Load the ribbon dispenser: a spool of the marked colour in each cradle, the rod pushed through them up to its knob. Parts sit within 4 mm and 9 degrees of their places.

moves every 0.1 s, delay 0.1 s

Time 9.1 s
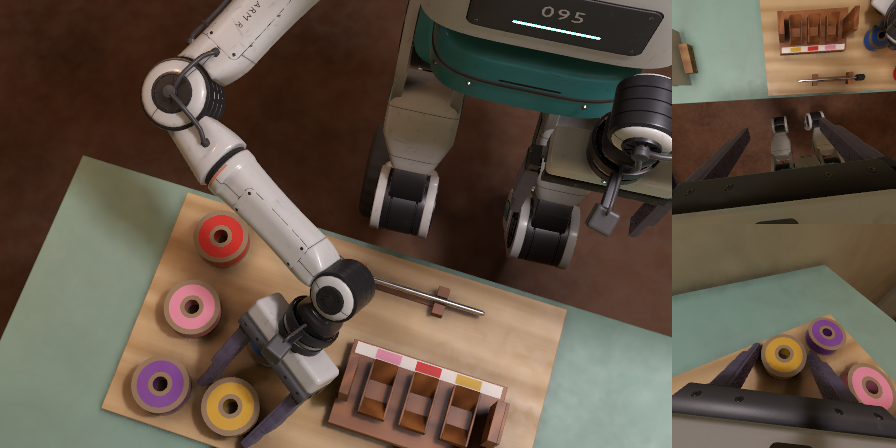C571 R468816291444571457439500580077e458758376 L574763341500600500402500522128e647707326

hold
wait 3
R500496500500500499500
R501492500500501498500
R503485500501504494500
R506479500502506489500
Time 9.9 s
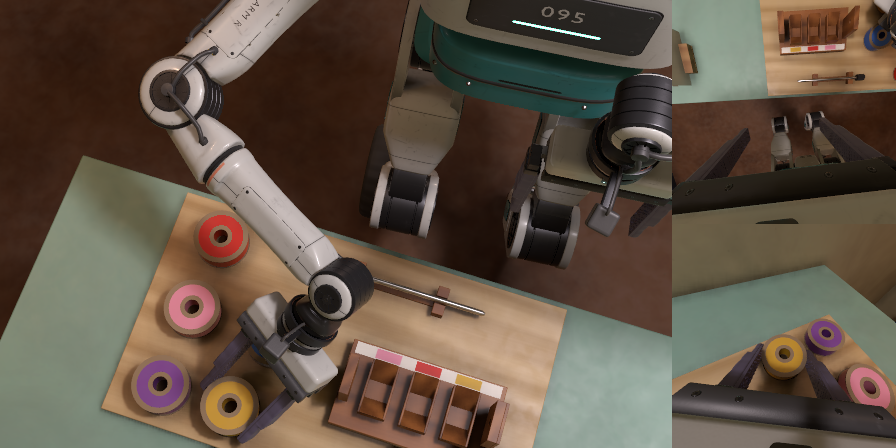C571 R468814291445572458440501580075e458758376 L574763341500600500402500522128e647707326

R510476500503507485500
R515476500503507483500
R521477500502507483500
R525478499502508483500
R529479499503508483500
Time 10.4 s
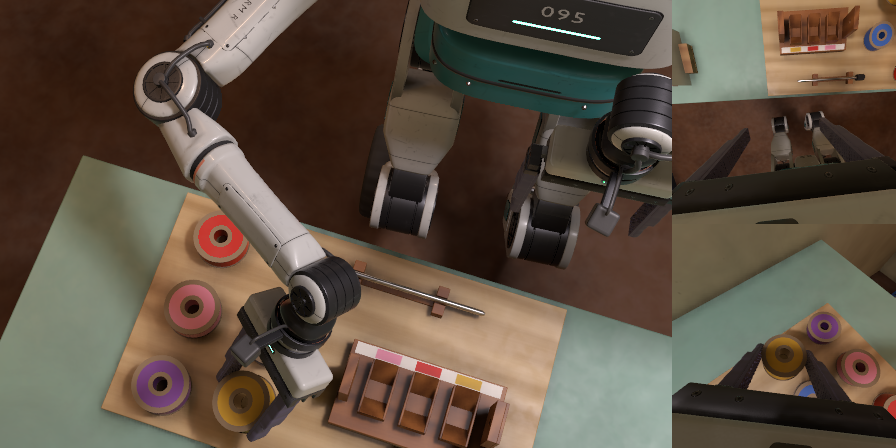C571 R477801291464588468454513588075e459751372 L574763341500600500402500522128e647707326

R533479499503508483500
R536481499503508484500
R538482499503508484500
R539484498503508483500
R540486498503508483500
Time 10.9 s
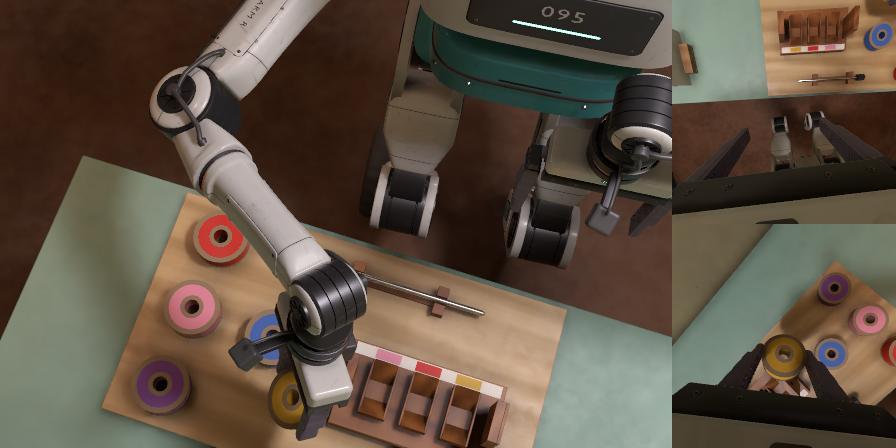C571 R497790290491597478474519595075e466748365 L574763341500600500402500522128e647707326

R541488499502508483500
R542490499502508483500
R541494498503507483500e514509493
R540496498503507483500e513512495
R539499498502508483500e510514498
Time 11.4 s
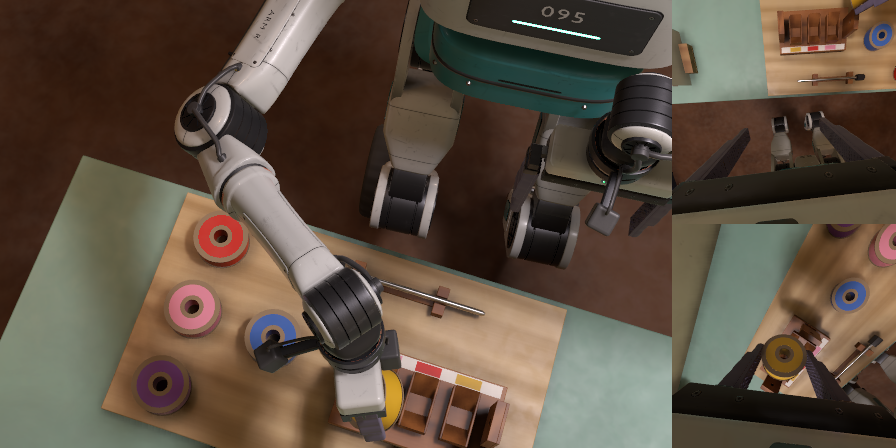C571 R517785289517597482493519598075e472750361 L574763341500600500402500522128e647707326

R536501498502508483500
R533505499503508482500
R530509499503508482500
R526513499502508483500
R522516499502508483500
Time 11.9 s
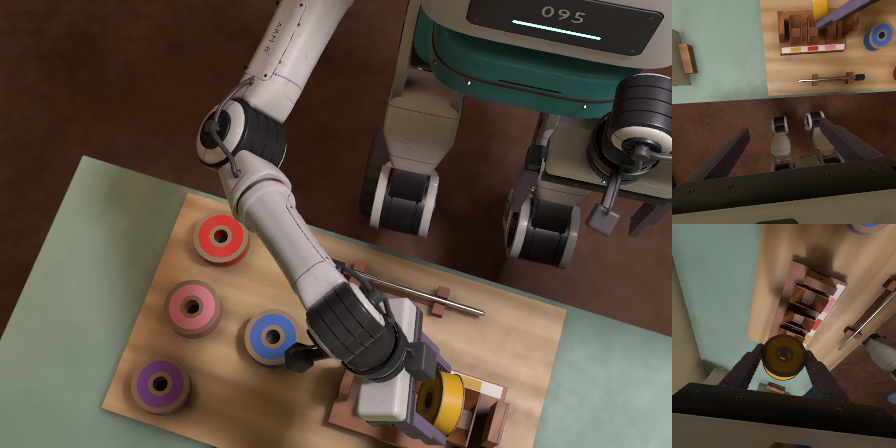C571 R538787289548586482516511598075e477762363 L574763341500600500402500522128e647707326

R516520500503507483500
R511522500502507485500
R506520499501505489500
R503515500501503493500
R501509500
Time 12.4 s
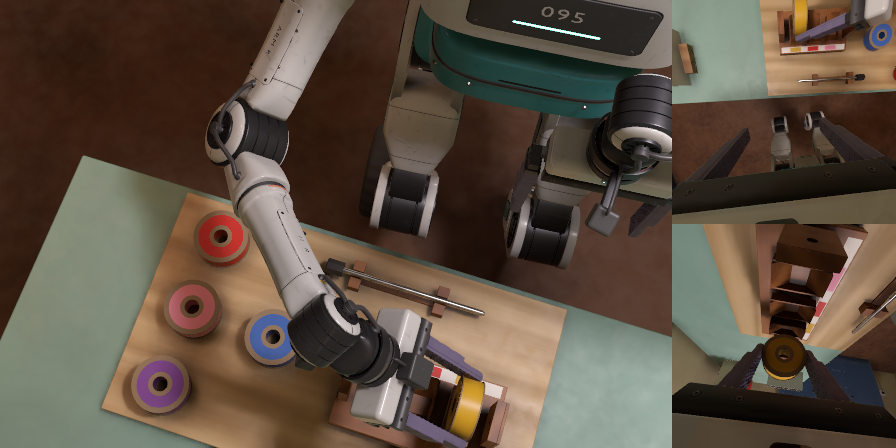C571 R545798288567571479529501596075e476774370 L574763341500600500402500522128e647707326

R500504500
R500502500
hold
hold
hold
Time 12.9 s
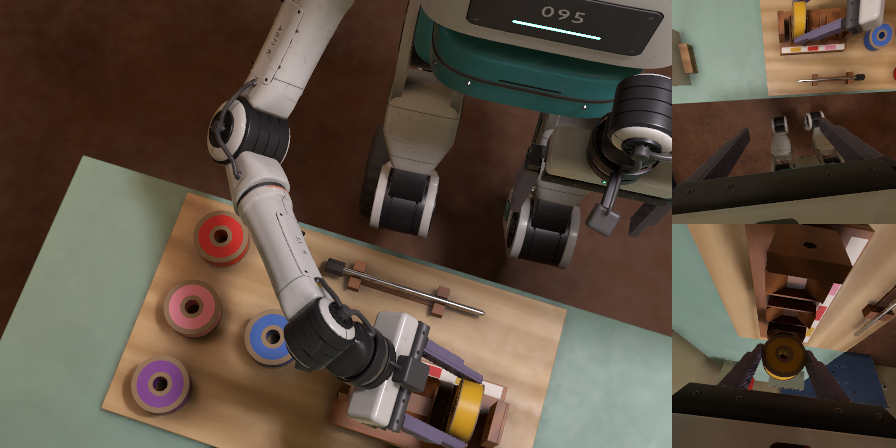C571 R545800288567571479530500595075e476775371 L574763341500600500402500522128e647707326

R500501500
R501503500
R501505500
R500505500
R500505500
R500506500
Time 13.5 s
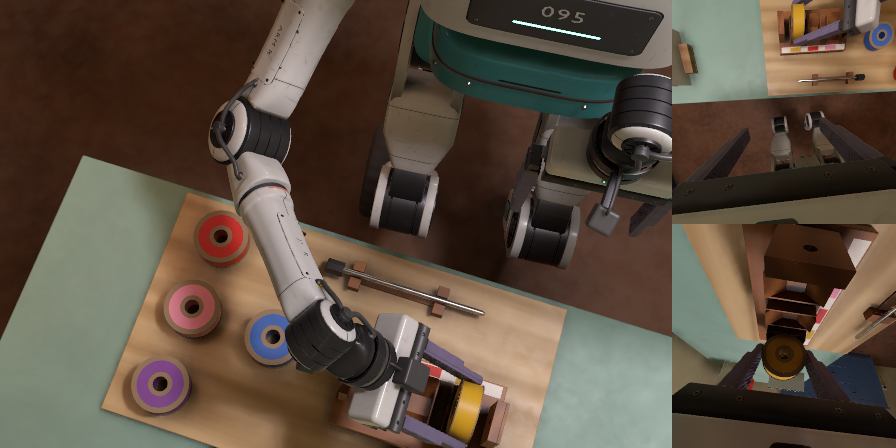C571 R546802288567571479530500595075e477775371 L574763341500600500402500522128e647707326

R500506500
R500505500
R500504500500500500519
hold
hold
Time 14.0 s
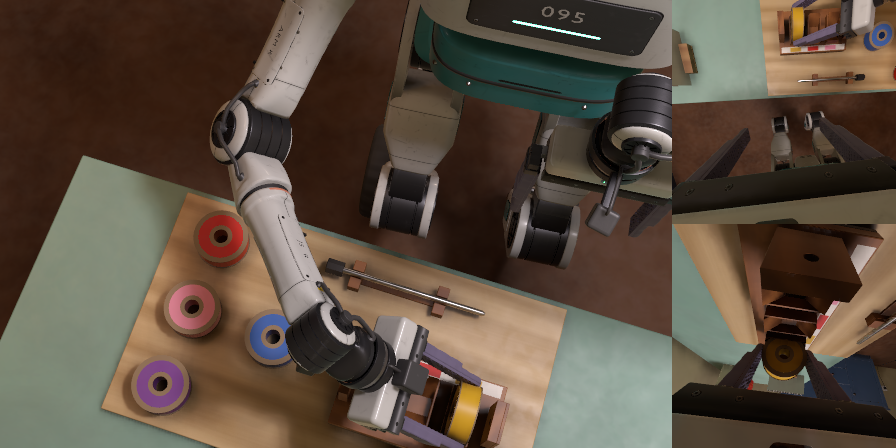C571 R545805288567571479530500595075e477776372 L574763341500600500402500522128e647707326

hold
hold
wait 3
R500497500
R499493500500500502500
R496488502500498506500e500492493
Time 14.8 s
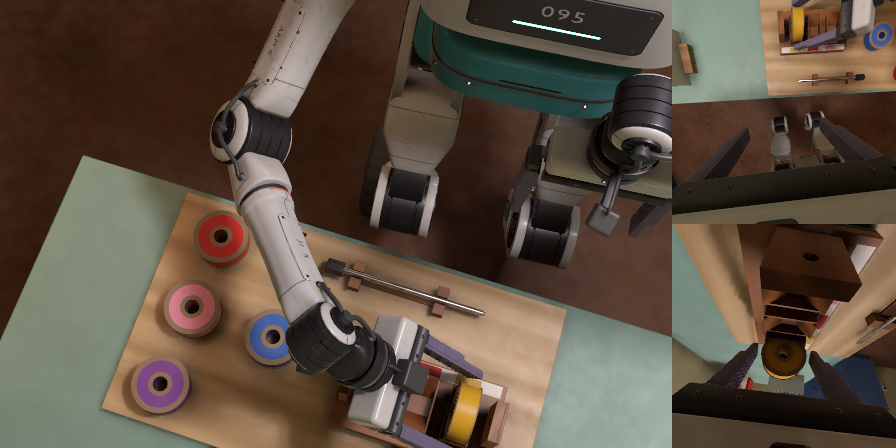C571 R545804288567571479530500595094e477776371 L574763341500600500402500522128e647707326

R492485506501496511500
R486486510501496515500
R479489515501495516500
R471492521501495517500
R465493525501495517500
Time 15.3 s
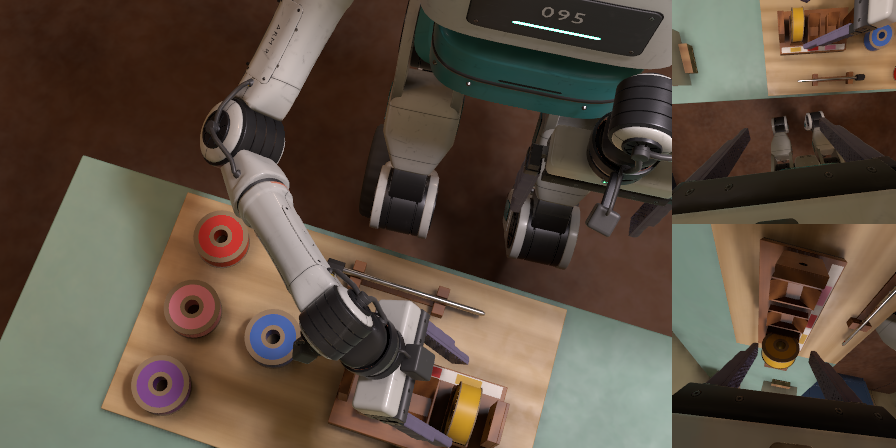C571 R538797294549586484522506597094e472767368 L574763341500600500402500522128e647708327

R461494529501495517500
R458496531502494517500
R457498532502494516500e473481515
R457499532502495515500e468474520
R456500533502496515500e468472523
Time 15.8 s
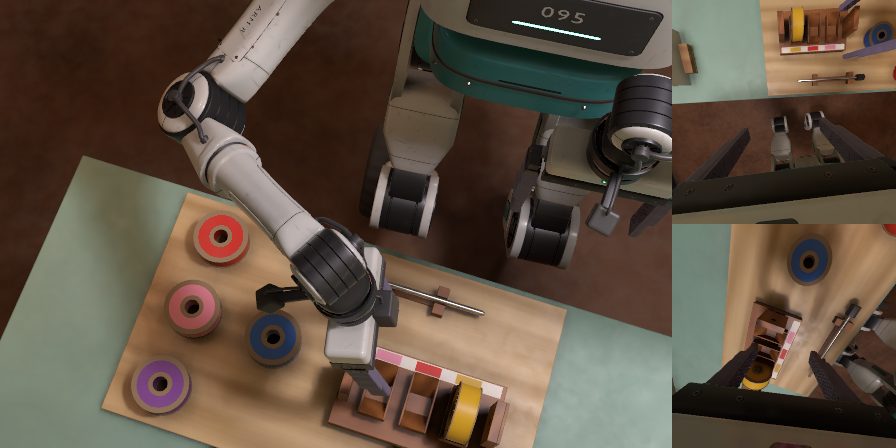C571 R515795310521597488510510599094e458756376 L574763341500600500402500522128e647707326

R456501533501495514500e472476525
R457502533502495514500e477484526
R457503532502496515500e480481525
R457504532502496515500e481482527
R457504532501495515500e485491528
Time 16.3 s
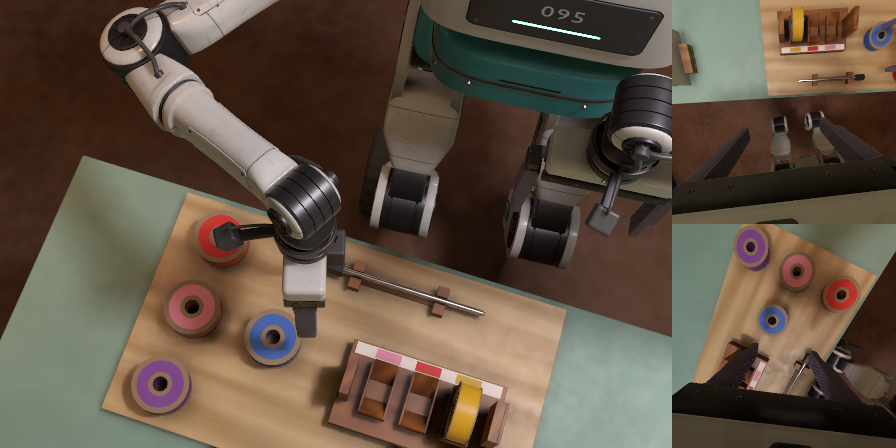C571 R490796329494599490499510600094e444745391 L574763341500600500402500522128e647708326

R458505531501495516500e487497529
R460507530502495517500e490496525
R465508526502495517500
R469509522502495517500
R476510518501495517500
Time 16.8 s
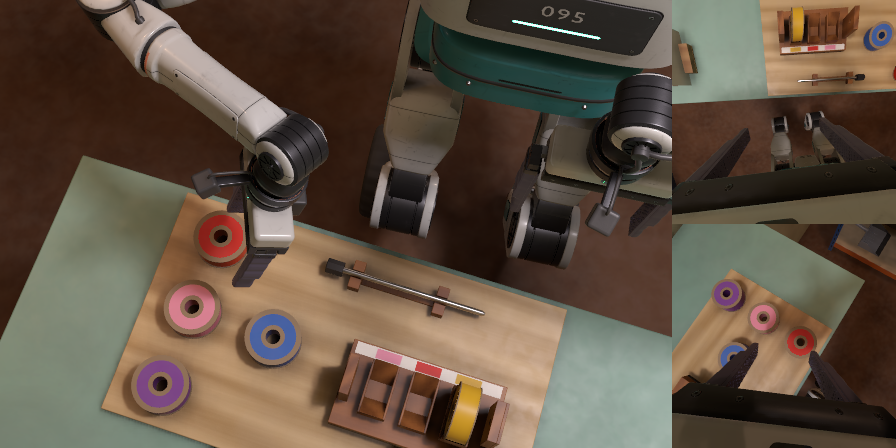C571 R470799343467594490487506599094e439744403 L574763341500600500402500522128e647708326

R483510513501495517500
R490509507501497513500
R496508502501498508500
R499506501
R500504500500500501500
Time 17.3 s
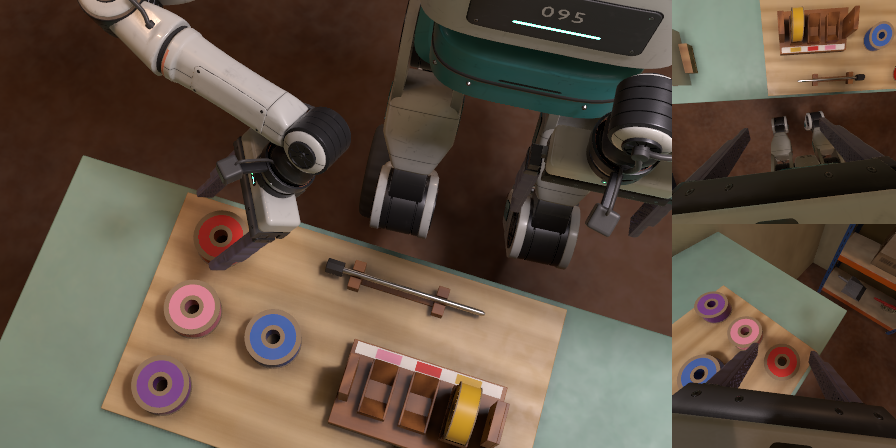C571 R462804349445582488479500598094e440747403 L574763341500600500402500522128e647707326

hold
hold
hold
R500505500
R501511500
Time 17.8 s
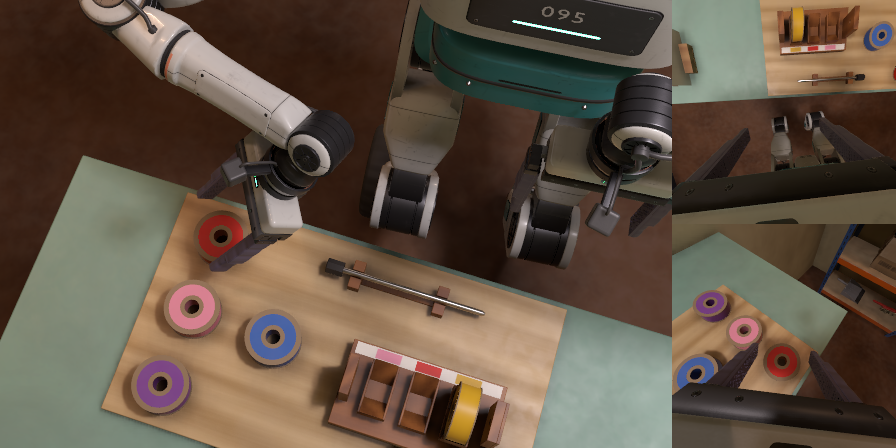C571 R462805349444582488479500598094e440747403 L574763341500600500402500522128e647707326

R501519500
R501524500
R501520500
R500513500500500500476
R500506500
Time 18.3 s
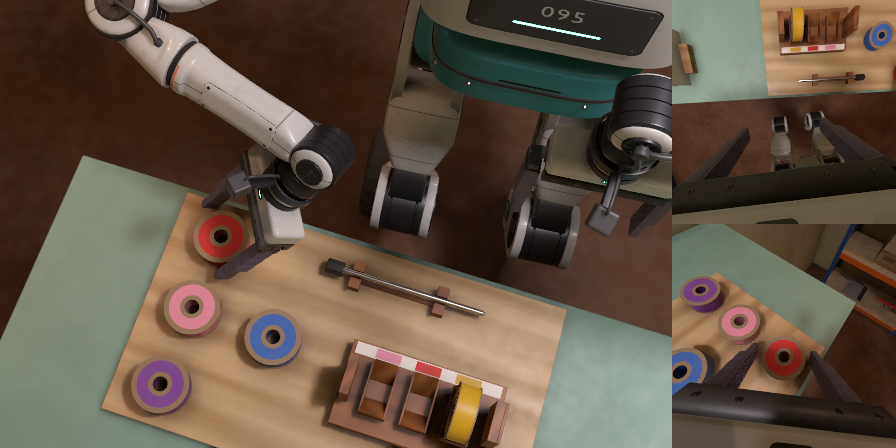C571 R462816349444582488479500598094e441751403 L574763341500600500402500522128e647707326

R501503500
hold
hold
hold
hold
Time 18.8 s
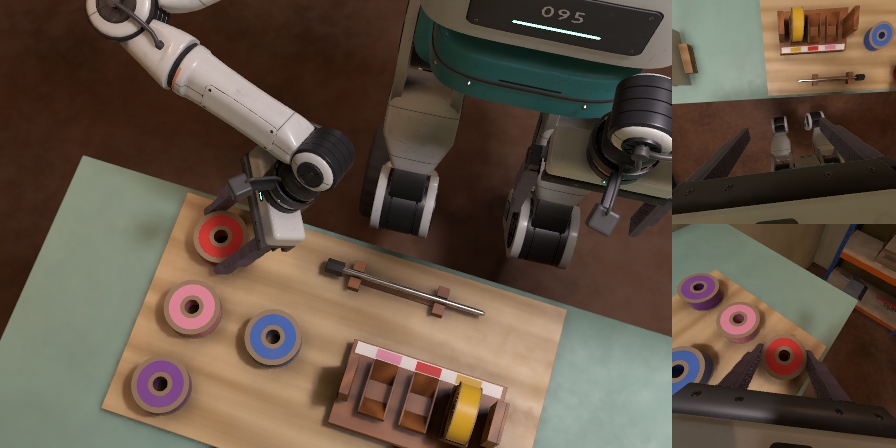C571 R462816349444582488479500598075e441752403 L574763341500600500402500522128e647707326

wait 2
R500496500500500499500
R500492499500500498500
R503488498500502493500
R506484496499503488500
R511482491499504484500
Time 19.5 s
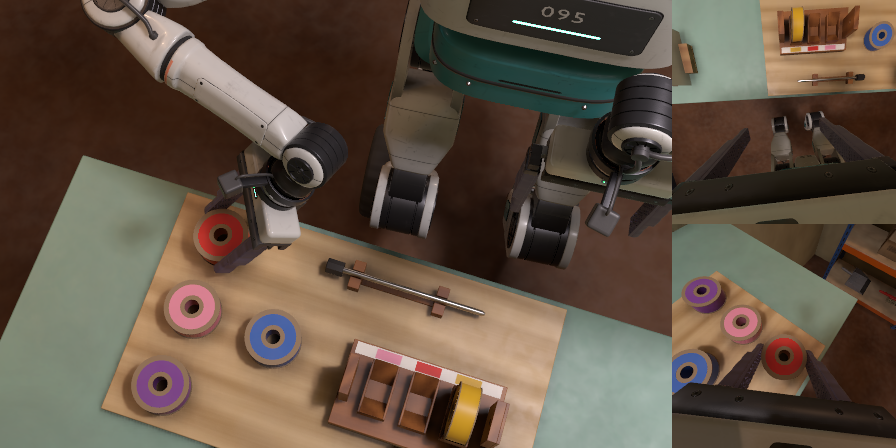C571 R464811348452587489482503598075e439748406 L574763341500600500402500522128e647707326

R517482487499505482500
R522481482499505482500
R526480478499504482500
R531479474499504482500
R534480472499505482500
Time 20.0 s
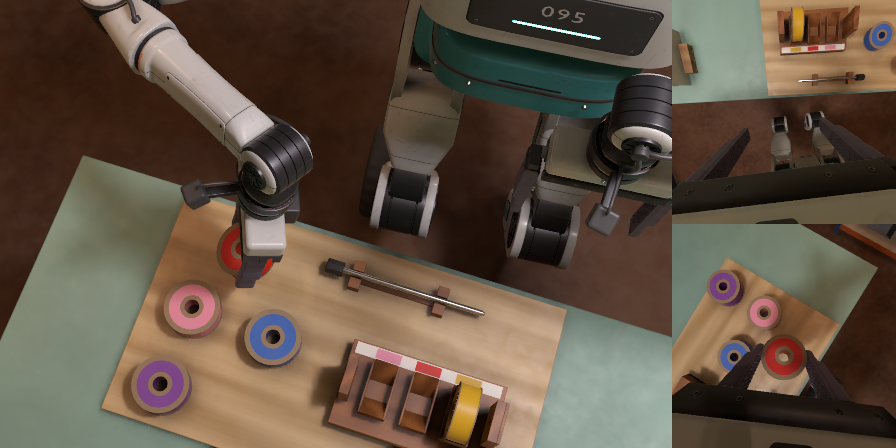C571 R475802339481598490491508599075e439745404 L574763341500600500402500522128e647707326

R537481470499505482500
R539481468498505481500
R540482466498505481500
R540484466499504482500
R541487466498504482500e514503476
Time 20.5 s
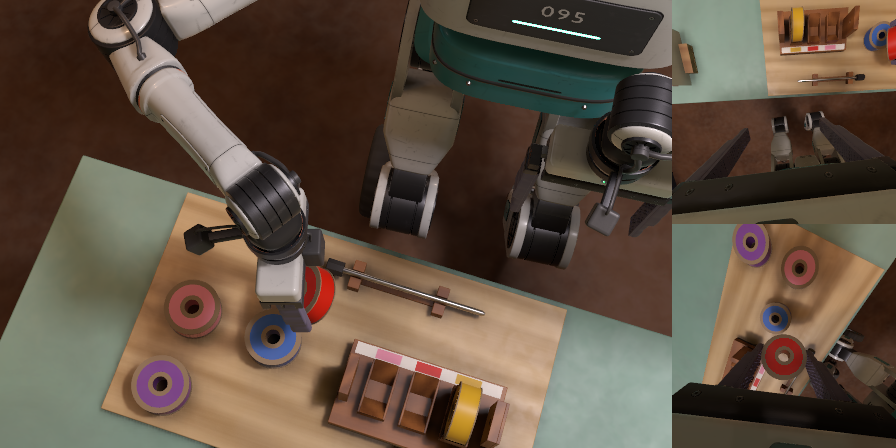C571 R496791322516598489504510599075e445746390 L574763341500600500402500522128e647707326

R541489467498505482500e513504480
R539492468498505482500
R537496469498505482500
R534500471498505481500
R531503474498505481500
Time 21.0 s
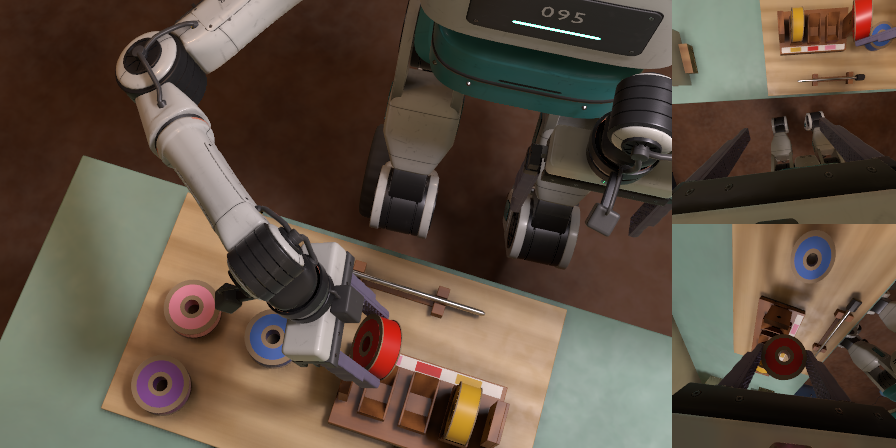C571 R520787302550585484518508598075e454751377 L574763341500600500402500522128e647707327

R526509478499505482500
R523514481499505482500
R518519486498505482500
R512522490498505483500
R506520495499504488500
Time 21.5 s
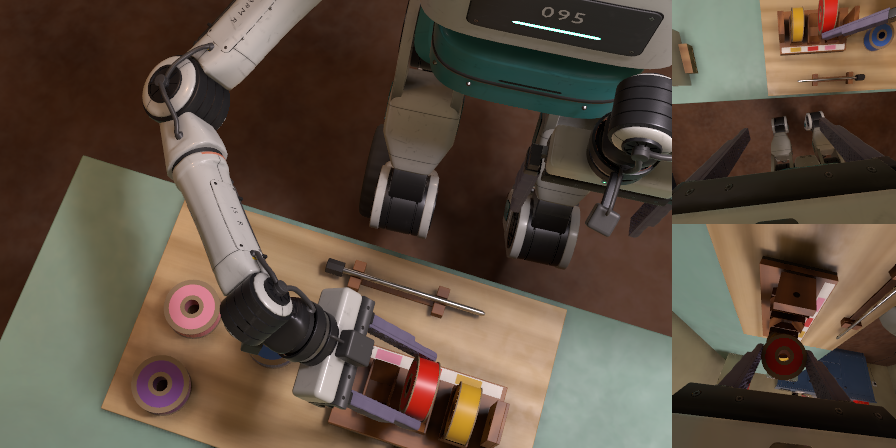C571 R532795293574563477528502596075e459765379 L574763341500600500402500522128e647707327

R503516498500502493500
R501510500500501497500
R500504500
hold
hold
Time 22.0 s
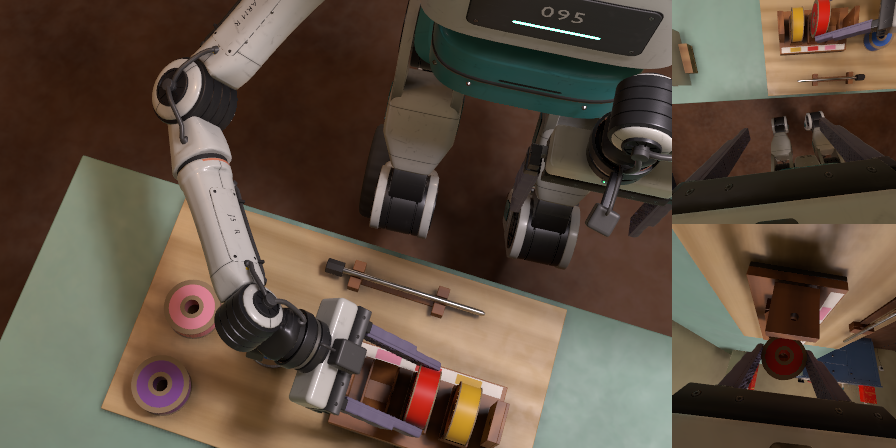C571 R533800292578558475531500595075e460769381 L574763341500600500402500522128e647707326

R500501500
R500504500
R501506501
R501505501
R500505500
R500506500
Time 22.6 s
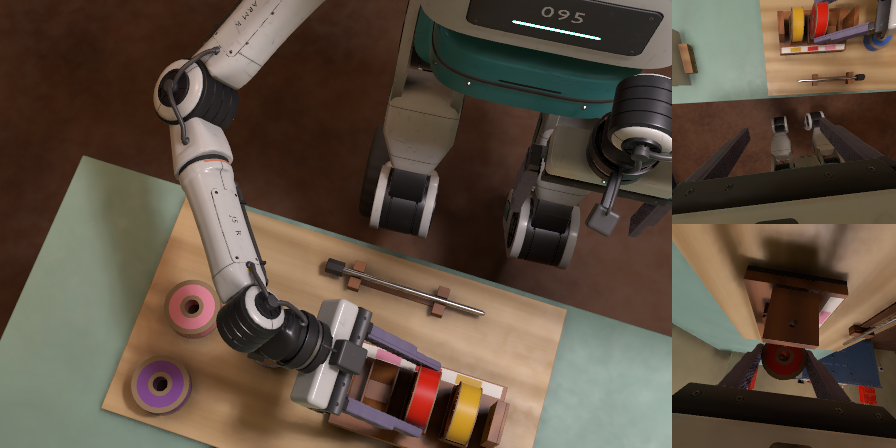C571 R533802293578558475531500595075e460770382 L574763341500600500402500522128e647707326

R500506500
R499505500
R500505500500500500519
R500504500
hold
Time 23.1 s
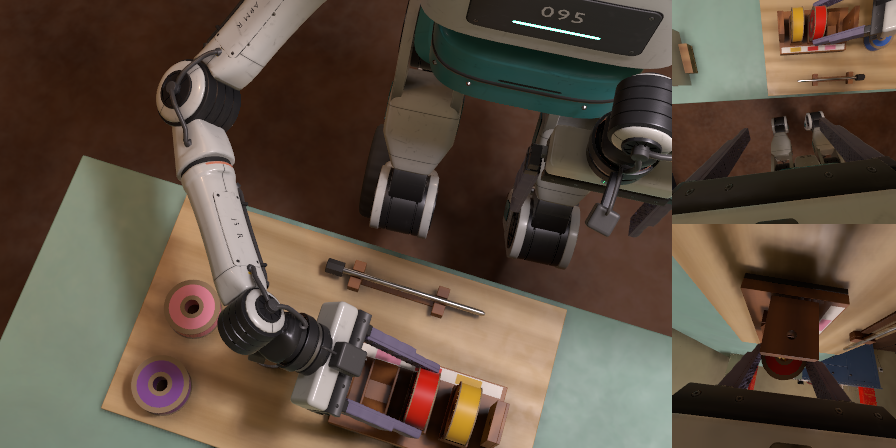C571 R533805292578557475531500595075e461771382 L574763341500600500402500522128e647707326

R500501500
hold
hold
hold
hold
R500496500
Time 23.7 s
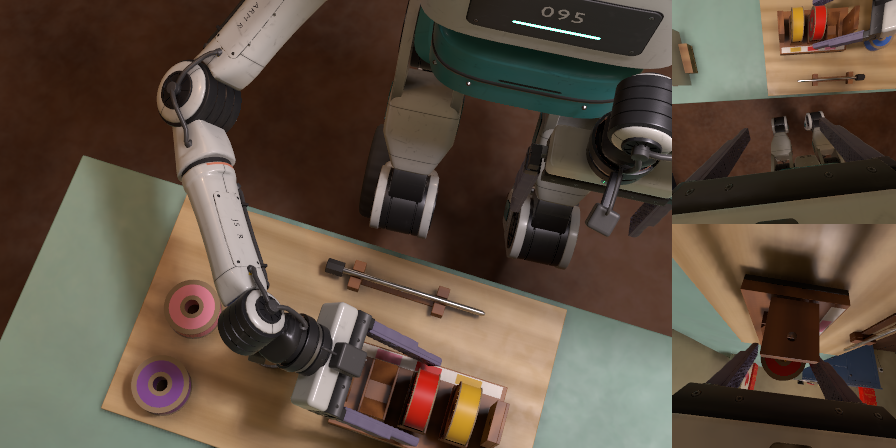C571 R533805293578558475530500595094e461771382 L574763341500600500402500522128e647707326

R499491500500499502500
R497488501499498508500
R494487503499496513500
R489488505500495516500
R483490506500495518500
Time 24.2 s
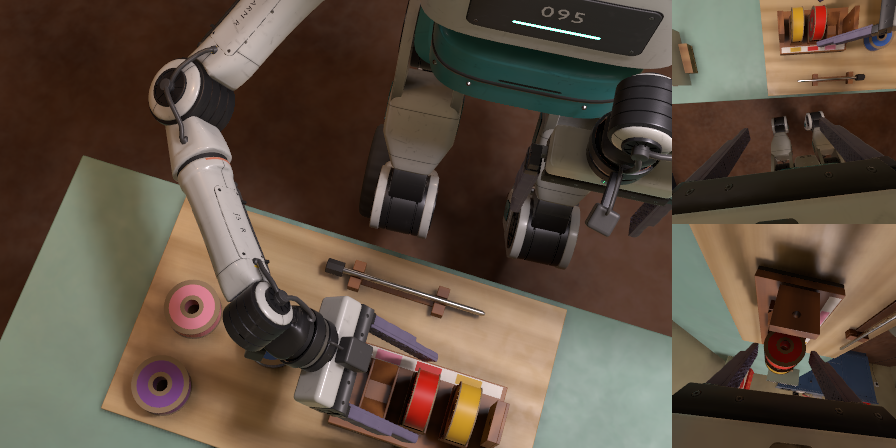C571 R530799294568570478525506597094e459763378 L574763341500600500402500522128e647707326

R478492509500495518500
R475493511500495518500
R470495512499495519500
R467495513499494519500
R464496515500494518500
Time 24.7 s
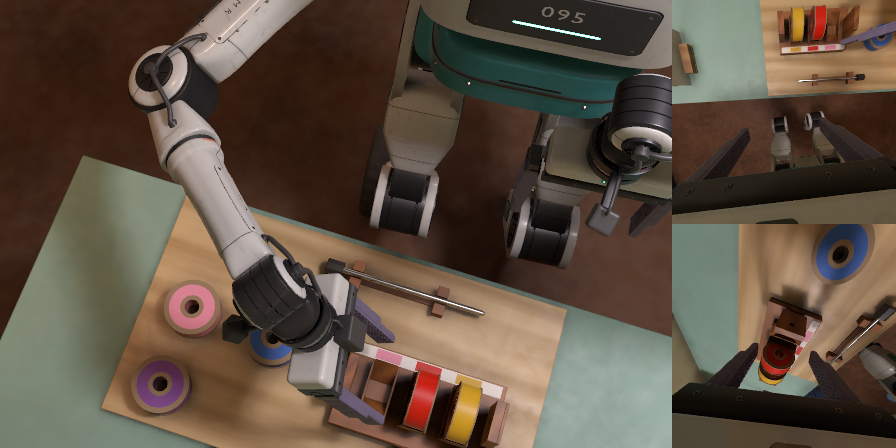C571 R517796299544588482513514598094e456754377 L574763341500600500402500522128e647707327

R463498516500495518500
R461499516500495518500
R459499516500494518500
R459500517500494519500
R459502518500495519500
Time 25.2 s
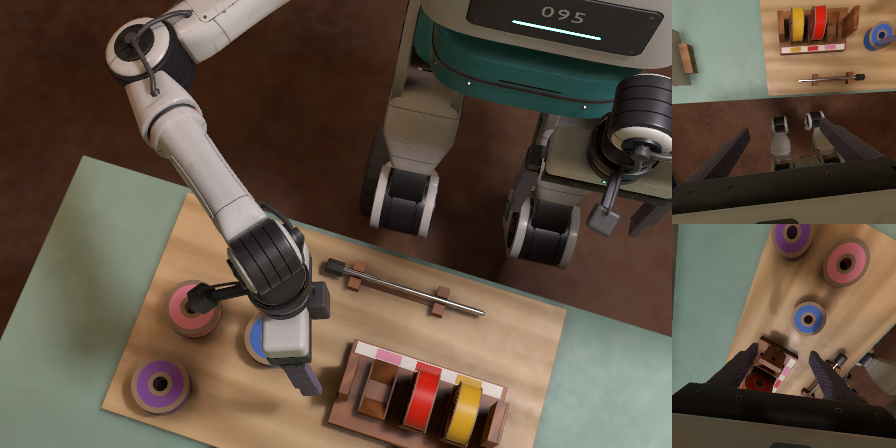C571 R495795308513598484497517599094e450746381 L574763341500600500402500522128e647708326

R459502517500495518500
R459503516500495518500
R461504515500495519500
R464505515499495519500
R467505514499495518500
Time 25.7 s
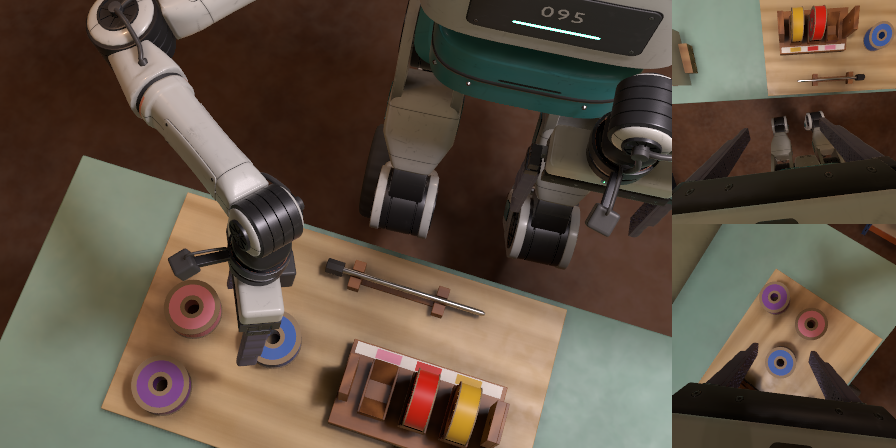C571 R472796317479596482482514597094e445743389 L574763341500600500402500522128e647708326

R469506513500495518500
R472507511500495519500
R477508509500495518500
R482508507500495518500
R487508506499495518500
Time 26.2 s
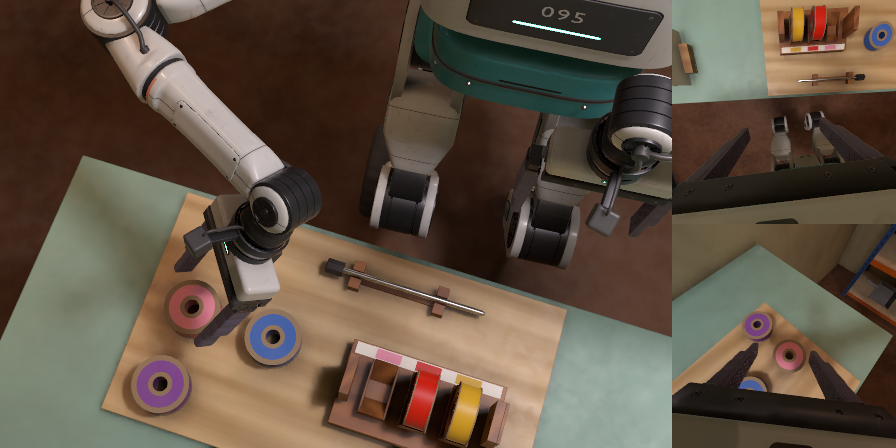C571 R457800323449583477468506595094e442743395 L574763341500600500402500522128e647708326

R493509503499496515500
R496509501500497510500
R498507501500499505500
R500504500500500502500
R500502500
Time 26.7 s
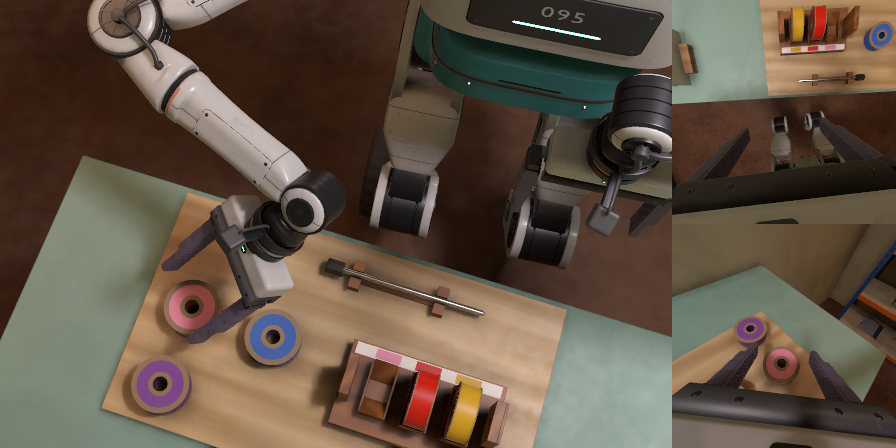C571 R454804324434571473462500593094e444747393 L574763341500600500402500522128e647707326

hold
hold
hold
R500504500
R500510500
R501519500
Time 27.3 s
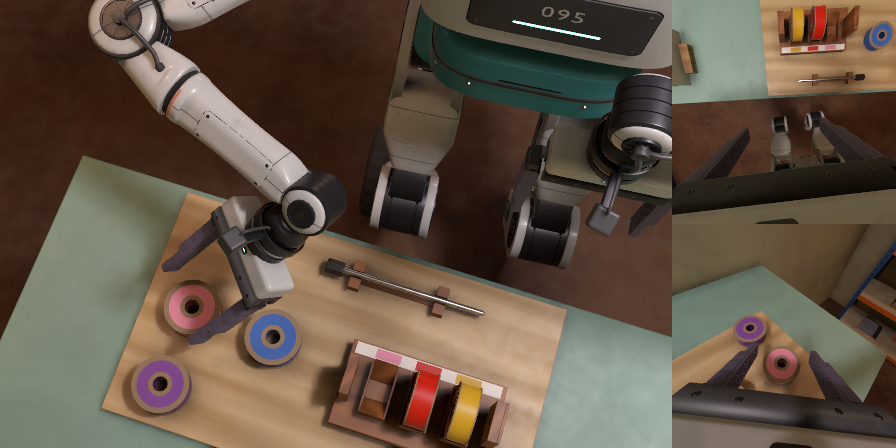C571 R454805324434571473462500593094e444747393 L574763341500600500402500522128e647707326

R501525500
R500520500
R500513500500500500476
R500506500
hold
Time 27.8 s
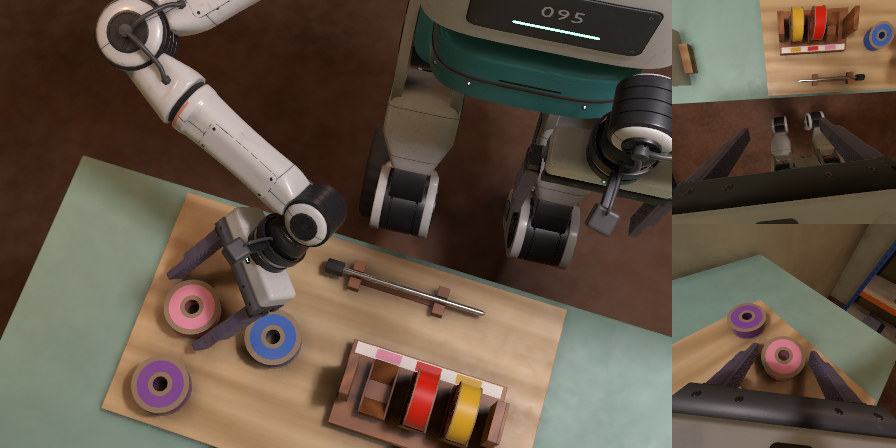C571 R454815324434570474462500593094e445751392 L574763341500600500402500522128e647707326

R500501500
hold
hold
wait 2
R500498500500500499500
R501495500500500498500
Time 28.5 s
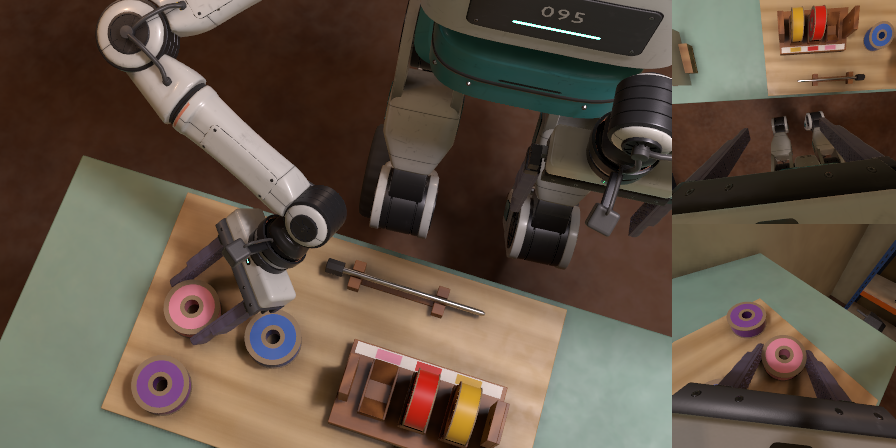C571 R454816324434571473462500593075e445751393 L574763341500600500402500522128e647708326

R502492499500502494500
R504491498500504489500
R508490497501505486500
R512488495501505484500
R517486492501506483500
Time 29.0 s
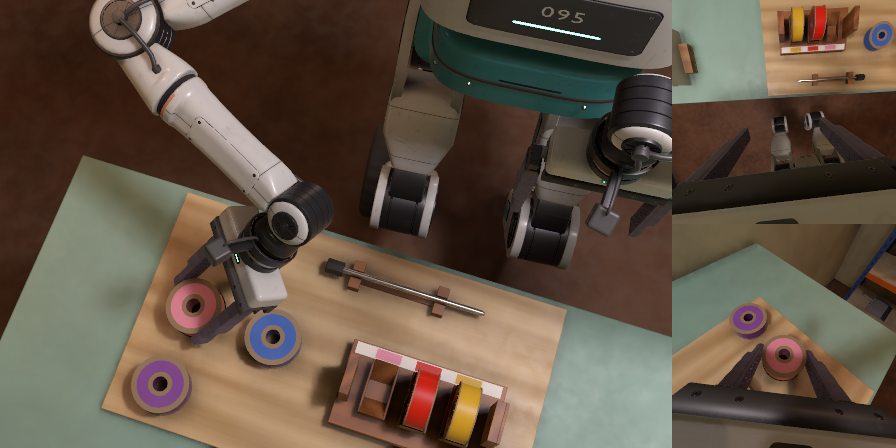C571 R456812323445580477468505594075e443748394 L574763341500600500402500522128e647708326

R521483491500506483500
R525481489500506483500
R528479488500506483500
R530478487501506483500
R532477486501505483500
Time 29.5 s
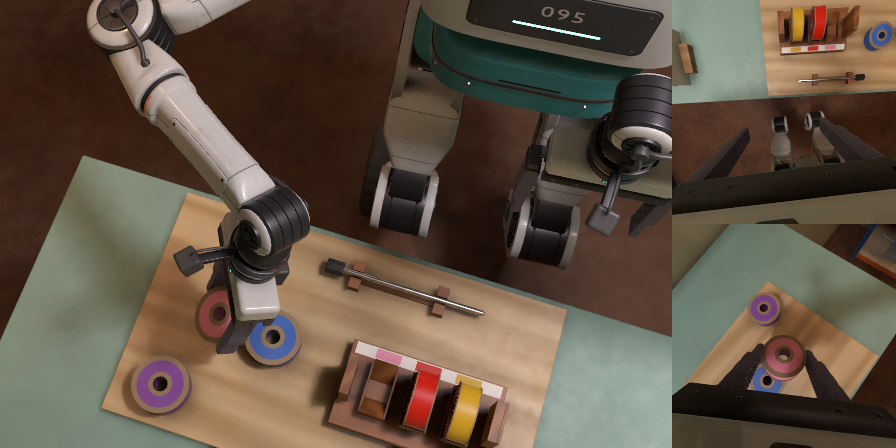C571 R468802318472594483482512598075e444745391 L574763341500600500402500522128e647707326

R534477485500505483500
R535478485500506483500
R535479485500506483500
R535481485500506483500
R535484485500506483500
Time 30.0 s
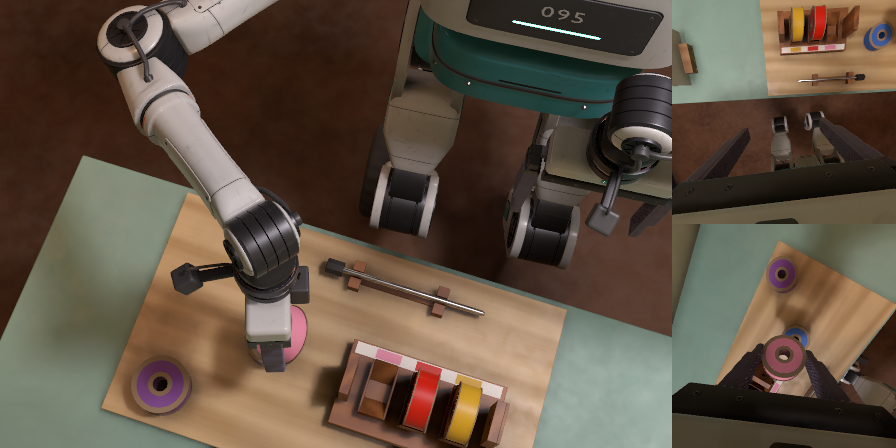C571 R487789310502599486497514599075e449743382 L574763341500600500402500522128e647707327

R534487485500506483500
R532491486500506483500
R530495486500506482500
R528500488500505482500
R526505489501505483500
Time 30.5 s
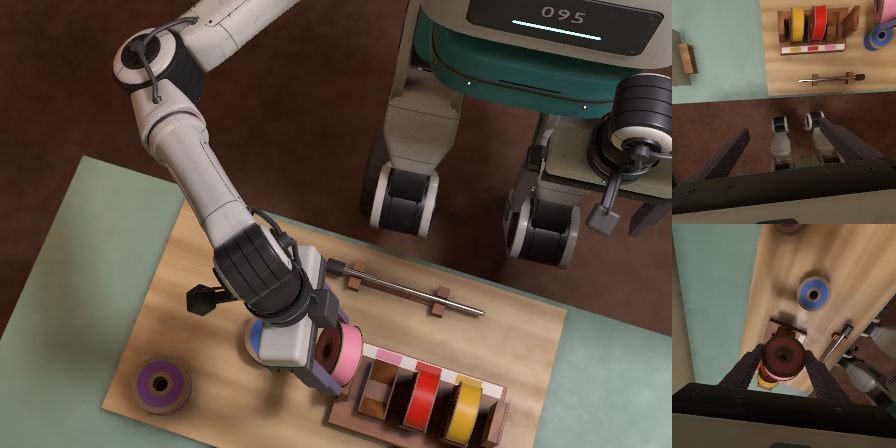C571 R507783301536592485515511598075e454747376 L574763341500600500402500522128e647707327

R522512491501506483500
R518519492500506483500
R513525494500506484500
R509528496500506485500
R505525498500504489500
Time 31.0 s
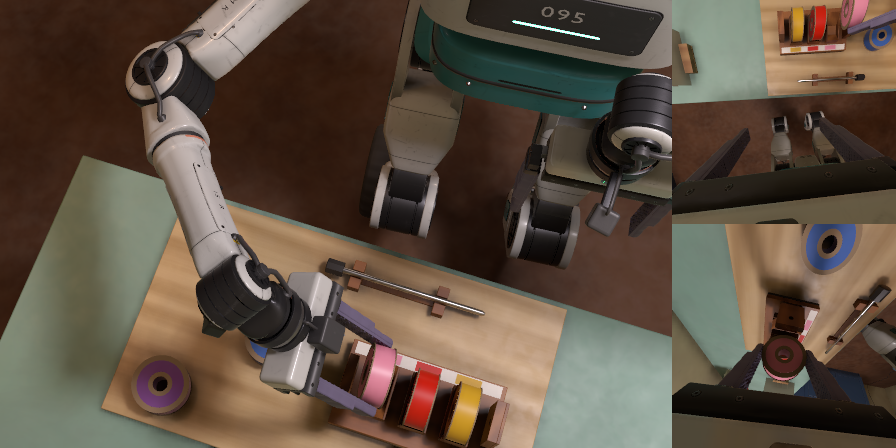C571 R518793297562576481527502596075e455759381 L574763341500600500402500522128e647707327

R501518500500502494500
R500510500
R500504500
R500501500500500500500
hold
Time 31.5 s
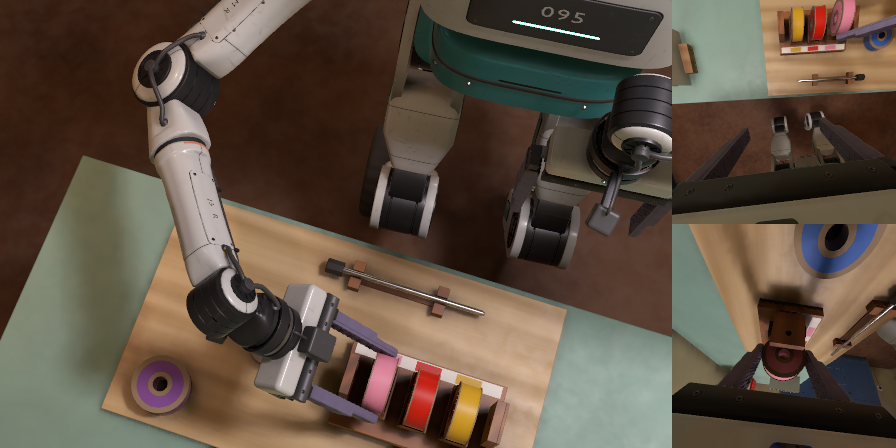C571 R519800297567571479530500595075e455763383 L574763341500600500402500522128e647707327

R500500500
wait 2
R501502501
R501505501
R500506500
R500505500
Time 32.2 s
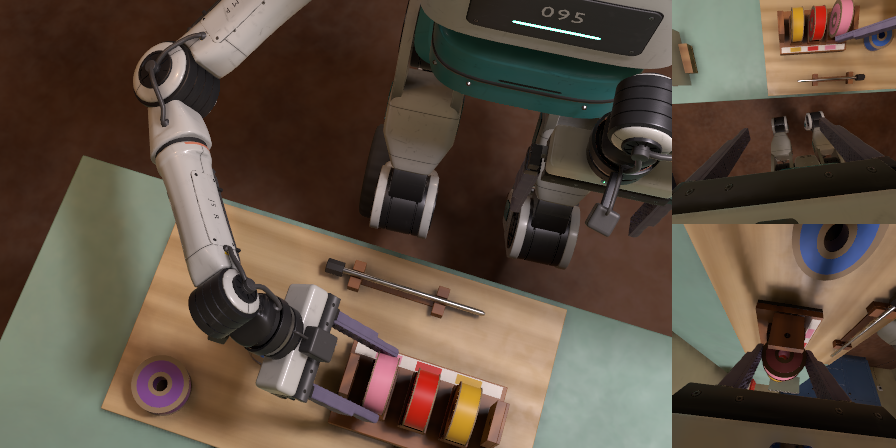C571 R519801297567571479531500595075e455763383 L574763341500600500402500522128e647707326

R500505500
R500505500
R500506500
R500506500500500500519
R500504500
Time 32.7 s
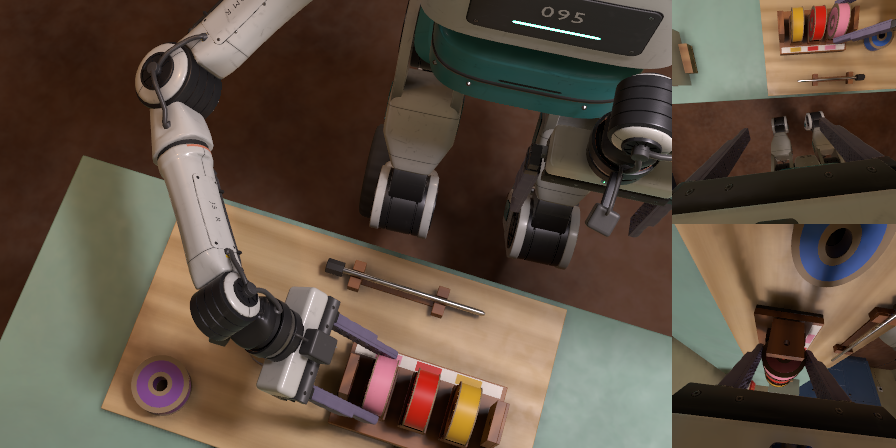C571 R519805297567571479530500595075e455765384 L574763341500600500402500522128e647707326

hold
hold
hold
hold
R500495500
R499488501
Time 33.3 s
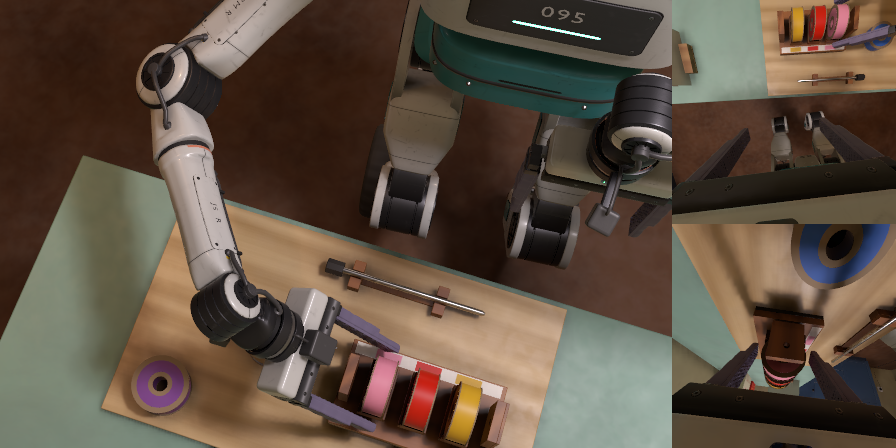C571 R519805297567571479530500595094e455765384 L574763341500600500402500522128e647707326

R497475507499500499500
R495465515
R491466527500500498500e481485521
R488473537500500497500
R485484544
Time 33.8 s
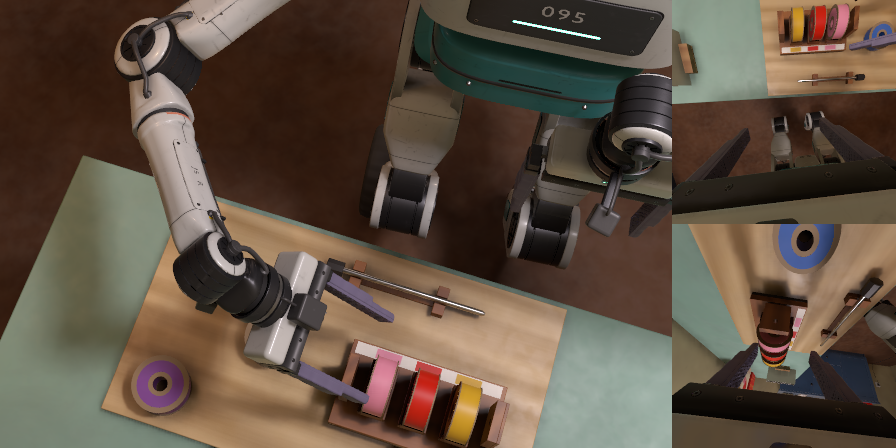C571 R515789308569569477531500595094e447758394 L574763341500600500402500522128e647707326

R484494547499499498460
R484504548499499497460
R485513547500499497460
R486523541500499497500
R489531533
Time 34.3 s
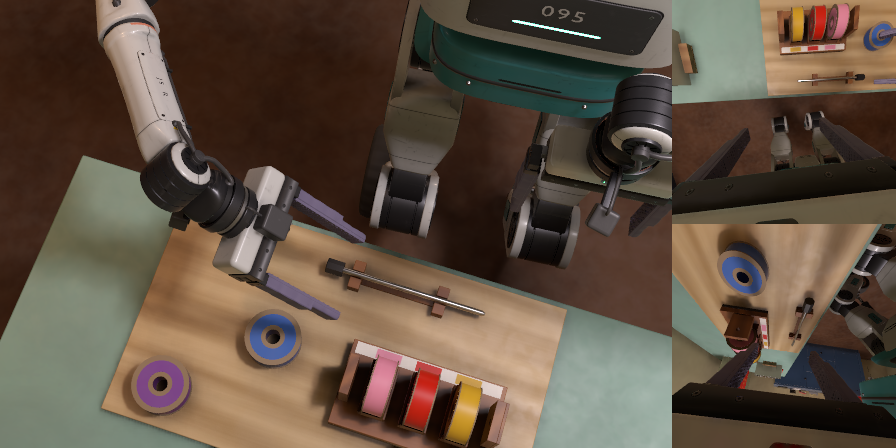C571 R506793333572565476531501595077e438751422 L574763341500600500402500522128e647707326

R493531521500500498465
R496526511
R498517504
R499508501
hold
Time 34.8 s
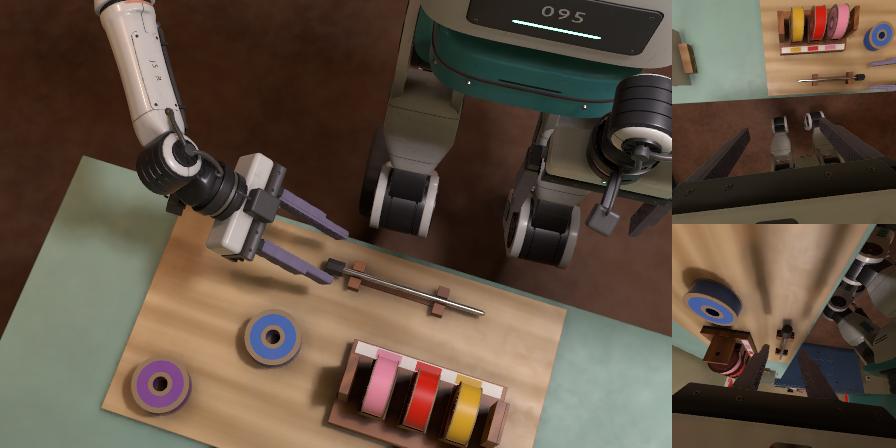C571 R504804340573564476531500595042e437749428 L574763341500600500402500522128e647707326

hold
R500500500
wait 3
R500504500
R501510500
R501519500
R501525500
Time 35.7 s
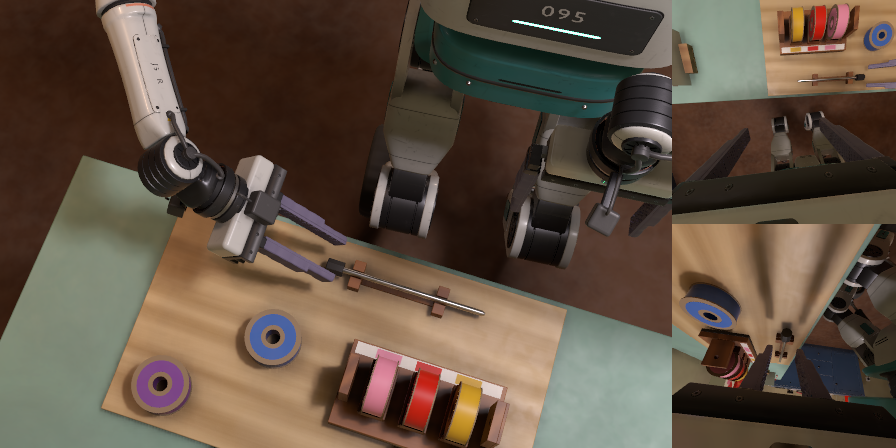C571 R504806340573564476531500595042e437750428 L574763341500600500402500522128e647707326

R501520500
R500512500500500500460
R500506501500500500460
R500503500500500500460
hold
